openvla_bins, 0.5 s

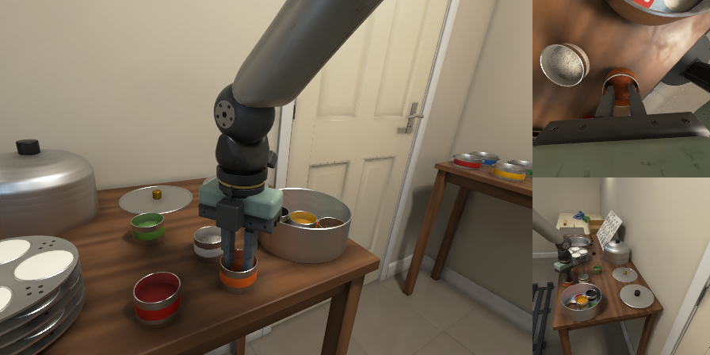R -43 128 419, -7 94 34, 94 18 -29, 22. Camera 306, 7 -94 -33

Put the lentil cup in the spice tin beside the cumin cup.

129 118 124 128 128 128 74
